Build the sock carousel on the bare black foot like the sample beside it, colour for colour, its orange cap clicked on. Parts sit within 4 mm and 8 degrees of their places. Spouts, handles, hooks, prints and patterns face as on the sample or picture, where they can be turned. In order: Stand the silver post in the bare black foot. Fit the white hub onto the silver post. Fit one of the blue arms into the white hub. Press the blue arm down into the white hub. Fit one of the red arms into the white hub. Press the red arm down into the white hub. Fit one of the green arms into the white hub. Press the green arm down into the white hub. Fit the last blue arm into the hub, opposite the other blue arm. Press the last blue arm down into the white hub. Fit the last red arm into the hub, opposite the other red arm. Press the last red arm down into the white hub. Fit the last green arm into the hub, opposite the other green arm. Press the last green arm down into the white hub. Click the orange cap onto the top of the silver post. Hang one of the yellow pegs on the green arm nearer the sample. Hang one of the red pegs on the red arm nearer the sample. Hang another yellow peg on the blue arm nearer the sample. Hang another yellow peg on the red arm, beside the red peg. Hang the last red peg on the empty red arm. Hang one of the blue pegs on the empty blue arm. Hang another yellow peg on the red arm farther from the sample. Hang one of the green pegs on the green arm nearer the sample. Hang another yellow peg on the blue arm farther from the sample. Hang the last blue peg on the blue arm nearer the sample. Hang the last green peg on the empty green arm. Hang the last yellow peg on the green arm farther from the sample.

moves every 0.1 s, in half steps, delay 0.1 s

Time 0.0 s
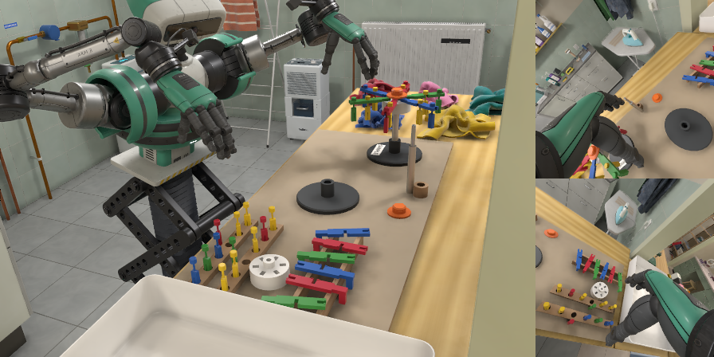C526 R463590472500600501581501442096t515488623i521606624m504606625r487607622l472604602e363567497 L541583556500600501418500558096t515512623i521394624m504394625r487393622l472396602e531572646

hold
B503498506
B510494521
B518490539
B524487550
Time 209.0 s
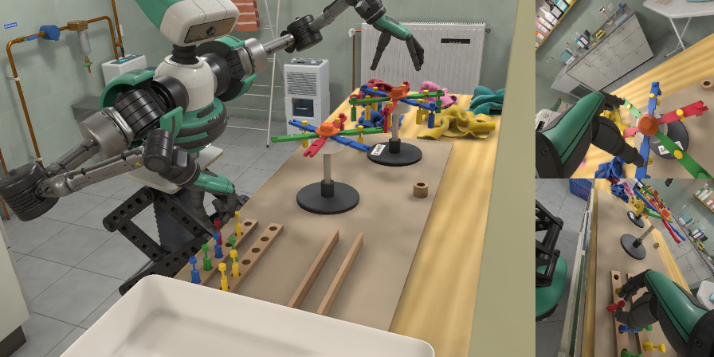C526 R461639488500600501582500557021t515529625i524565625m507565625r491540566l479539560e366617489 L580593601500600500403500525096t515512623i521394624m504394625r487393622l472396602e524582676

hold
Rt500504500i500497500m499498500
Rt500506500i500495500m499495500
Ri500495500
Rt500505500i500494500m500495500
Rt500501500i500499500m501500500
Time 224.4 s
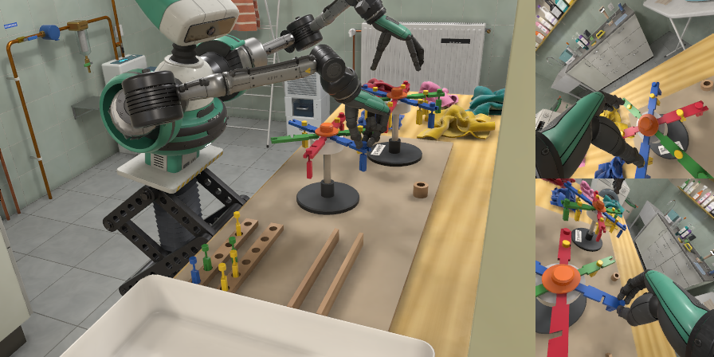C526 R542610511499600504587499548007t514536624i524559625m506559625r490541561l479541555e441569477 L580593601500600500403500525096t515512623i521394624m504394625r487393622l472396602e524582676

R498498502494510499500
R498498502496510499500e493484505
R500500502496508499500
hold
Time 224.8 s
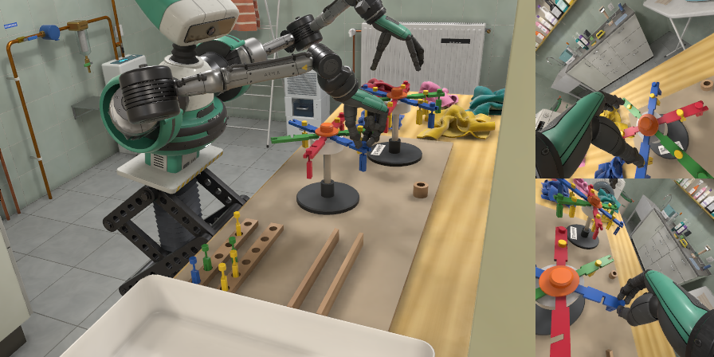C526 R542610511500600500591500542007t514536624i524559625m506559625r490541561l479541555e440566478 L580594601500600500403500525096t515512623i521394624m504394625r487393622l472396602e524582676

hold
hold
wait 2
Rt501502500i500499500m500499500
Rt499500500i500499500m500499500
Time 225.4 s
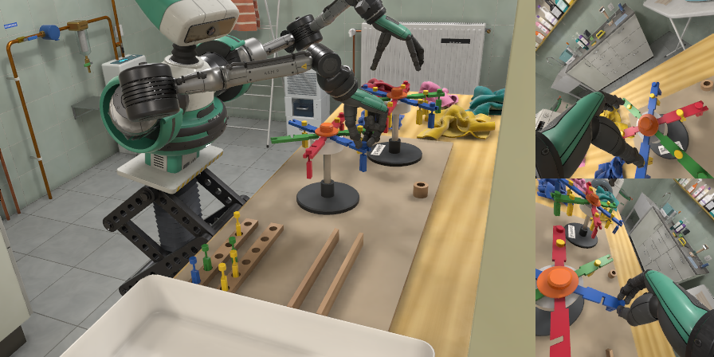C526 R542610511500600500591500542007t514536624i524559625m506559625r490541561l479541555e440566478 L580593601500600500403500525096t515512623i521394624m504394625r487393622l472396602e524582676

Rt500499500i500501500m500501500
Rt500498500i500502500m500502500
Rt500498500i500503500m500503500
Rt500497500i500503500m500503500
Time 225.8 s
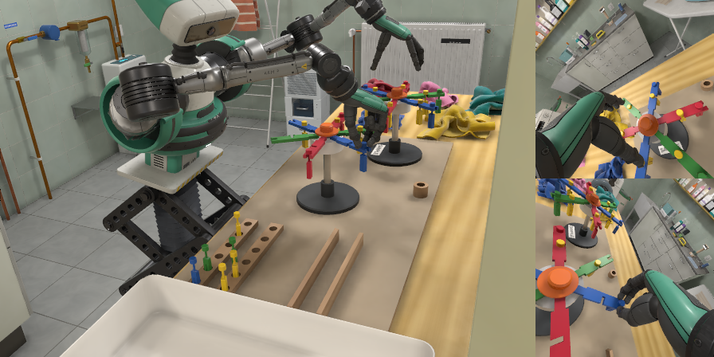C526 R542610511500600500591500542011t514534625i524561625m506561625r490541561l479541555e440566478 L580593601500600500403500525096t515512623i521394624m504394625r487393622l472396602e524582676

Rt501495500i500504500m500504500r500500502l500500501
Rl500500502
Rr500500502
Rr500500502l500500502
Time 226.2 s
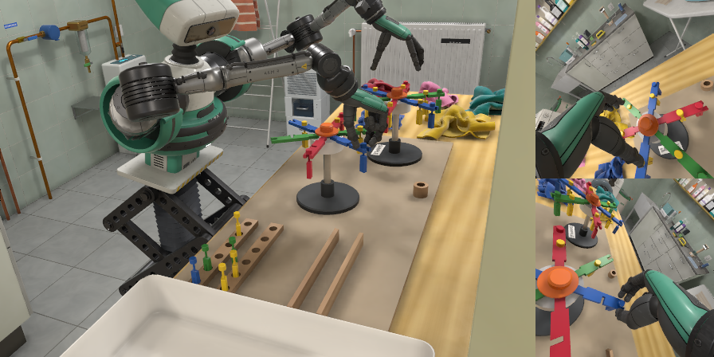C526 R542610511500600500591500542020t515529624i524564625m506564625r490541563l478541557e440566478 L580593601500600500403500525096t515512623i521394624m504394625r487393622l472396602e524582676

R498490500r500500502
R498474500r500500502
R488458498500498500500l501499501
R471450494500494500500r500499501
R443456489500490500500
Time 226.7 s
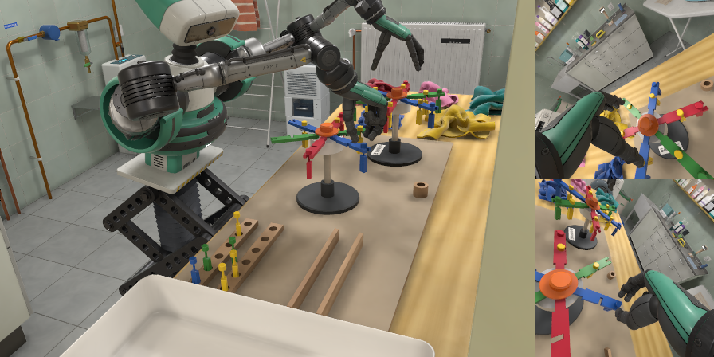C526 R541604511499600500590501543020t515529624i524564625m506564625r490541565l478540559e438565478 L580594601500600500403500525096t515512623i521394624m504394625r487393622l472396602e524582676

R416470481500486500500l500499501e429508476
R401488476500486500500e416520471
R393502476502484500500e412532472
R393514476502484502500
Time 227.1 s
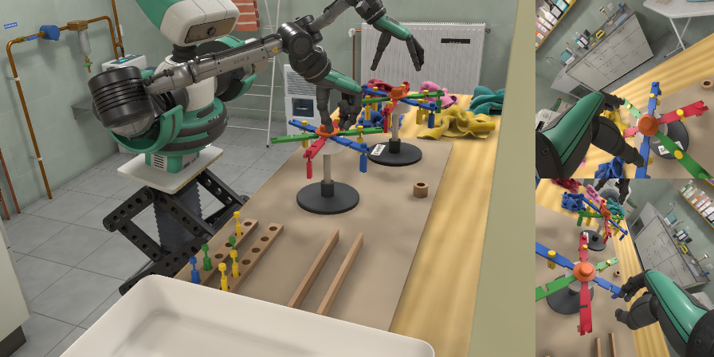C526 R523599506501600500586500552020t515529624i524564625m506564625r490540566l478539560e420569472 L580593601500600500403500525096t515512623i521394624m504394625r487393622l472396602e524582676

R395524477500484502500
R396530477500484502500
R398536477502484502500
R402544478502484502500
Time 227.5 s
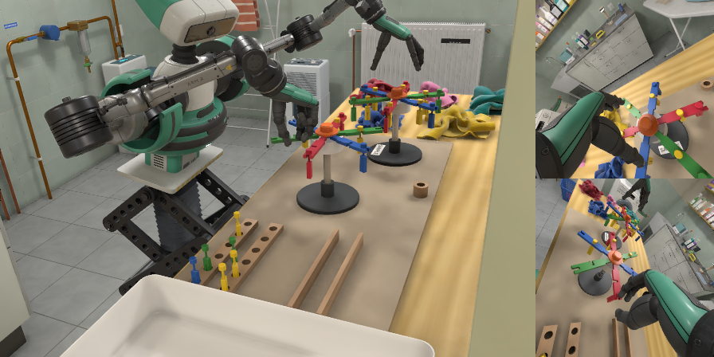C526 R500604502500600500579500561020t515529624i524564625m506564625r490540566l478539560e401582469 L580594601500600500403500525096t515512623i521394624m504394625r487393622l472396602e524582676

R406552479500484502500
R412562480500484502500
R420572482500486502500
R436580485502486502500
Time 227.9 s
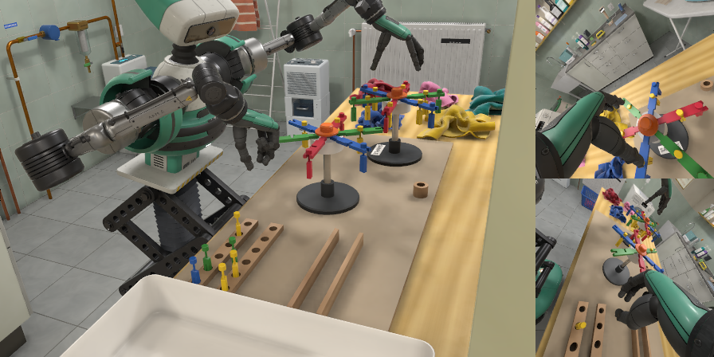C526 R480616497501600500572499570020t515529624i524564625m506564625r490540566l478539560e385598473 L580593601500600500403500525096t515512623i521394624m504394625r487393622l472396602e524582676

R455582489502486502500e458550524
R475572493500488502500
R490550498
R496530499
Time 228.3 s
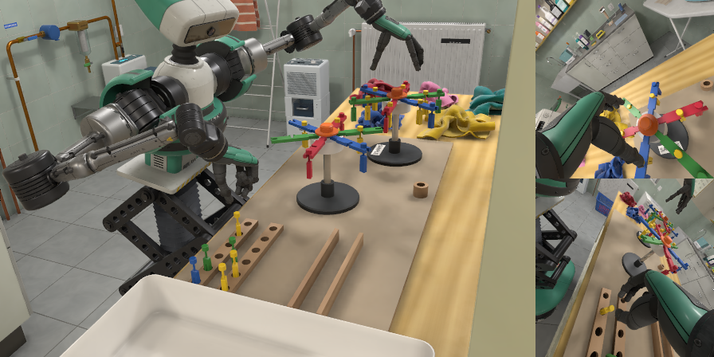C526 R472632495500600501565500576020t515529624i524564625m506564625r490540566l478539560e378605477 L580593601500600500403500525096t515512623i521394624m504394625r487393622l472396602e524582676

hold
hold
hold
hold
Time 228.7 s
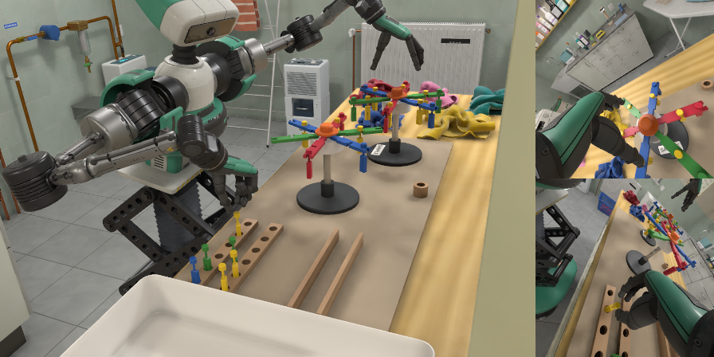C526 R471634495499600501565500576020t515529624i524564625m506564625r490540566l478539560e378606477 L580593601500600500403500525096t515512623i521394624m504394625r487393622l472396602e524582676

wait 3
R502512502500498500500
R502522502
R502524500
R500518500500500500500
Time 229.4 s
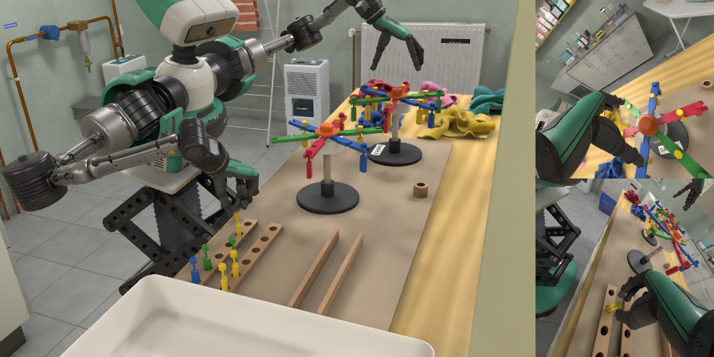C526 R472637495499600501564500577020t515529624i524564625m506564625r490540566l478539560e377606477 L580593601500600500403500525096t515512623i521394624m504394625r487393622l472396602e524582676

R498510500
hold
R500500500
hold
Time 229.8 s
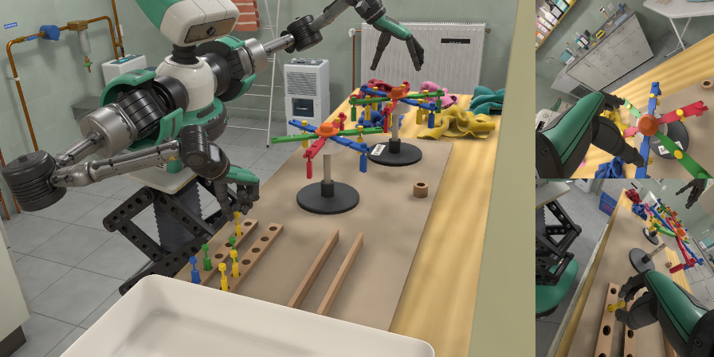C526 R472639495499600501564500577020t515529624i524564625m506564625r490540566l478539560e377606478 L580593601500600500403500525096t515512623i521394624m504394625r487393622l472396602e524582676

Rt500503500i500498500m500498500
Rt500505500i500496500m500495500
Rt500505500i500496500
Rt500505500i500496500m500495500
Rt500502500m500499500
Rt500504498m500498499r500500499l501501499
